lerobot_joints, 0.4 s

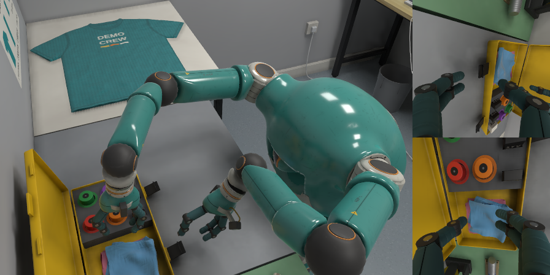R joints 133 38 -80 65 -86 91 62, 644 -31 894, 16 -2 -99, -98 12 -16, 50, tips 0 -34 145, 12 33 147, -12 33 147. L joints 142 58 -96 136 -116 78 109, 479 53 862, 61 -8 -79, 78 -8 62, 60, tips 0 39 145, 12 -38 147, -12 -38 147. Torso joints 309. Base. Camera 696 509 1689, -35 -63 -70, -88 48 0
{"right_j1.pos": 132.6, "right_j2.pos": 38.4, "right_j3.pos": -79.8, "right_j4.pos": 64.6, "right_j5.pos": -85.8, "right_j6.pos": 91.1, "right_j7.pos": 62.2, "right_grip.pos": 40, "right_thumb_x.pos": 0.0, "right_thumb_y.pos": -34.0, "right_thumb_z.pos": 145.2, "right_index_x.pos": 11.5, "right_index_y.pos": 33.2, "right_index_z.pos": 146.6, "right_middle_x.pos": -11.5, "right_middle_y.pos": 33.1, "right_middle_z.pos": 146.9, "left_j1.pos": 142.2, "left_j2.pos": 58.0, "left_j3.pos": -96.1, "left_j4.pos": 136.4, "left_j5.pos": -115.6, "left_j6.pos": 78.0, "left_j7.pos": 108.7, "left_grip.pos": 47, "left_thumb_x.pos": 0.0, "left_thumb_y.pos": 39.0, "left_thumb_z.pos": 145.3, "left_index_x.pos": 11.5, "left_index_y.pos": -37.8, "left_index_z.pos": 146.5, "left_middle_x.pos": -11.5, "left_middle_y.pos": -37.9, "left_middle_z.pos": 146.5, "t1.pos": 309.0, "forward.pos": 0.0, "left.pos": 0.0, "turn_left.pos": 0.0}

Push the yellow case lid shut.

{"right_j1.pos": 136.4, "right_j2.pos": 41.9, "right_j3.pos": -79.9, "right_j4.pos": 70.4, "right_j5.pos": -89.9, "right_j6.pos": 90.3, "right_j7.pos": 65.3, "right_grip.pos": 40, "right_thumb_x.pos": 0.0, "right_thumb_y.pos": -34.2, "right_thumb_z.pos": 145.2, "right_index_x.pos": 11.5, "right_index_y.pos": 32.9, "right_index_z.pos": 146.6, "right_middle_x.pos": -11.5, "right_middle_y.pos": 32.9, "right_middle_z.pos": 147.0, "left_j1.pos": 142.2, "left_j2.pos": 58.0, "left_j3.pos": -96.1, "left_j4.pos": 136.3, "left_j5.pos": -115.6, "left_j6.pos": 78.0, "left_j7.pos": 108.6, "left_grip.pos": 48, "left_thumb_x.pos": 0.0, "left_thumb_y.pos": 39.2, "left_thumb_z.pos": 145.3, "left_index_x.pos": 11.5, "left_index_y.pos": -38.1, "left_index_z.pos": 146.6, "left_middle_x.pos": -11.5, "left_middle_y.pos": -37.6, "left_middle_z.pos": 146.4, "t1.pos": 309.0, "forward.pos": -0.1, "left.pos": 0.0, "turn_left.pos": 0.0}
